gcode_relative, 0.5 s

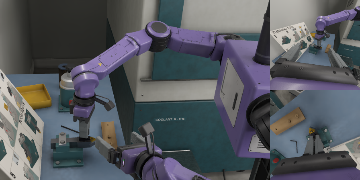R 590 -6 97, 0 0 -100, 16 99 0, 8. L 479 255 273, 52 -83 -18, -85 -49 -18, 94. Camera 485 984 842, -5 -87 -50, -100 1 7

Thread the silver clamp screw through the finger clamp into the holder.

T1 G91 G1 X0.0 Y0.0 Z0.0 A-0.1 B0.0 C-57.3 S5.0
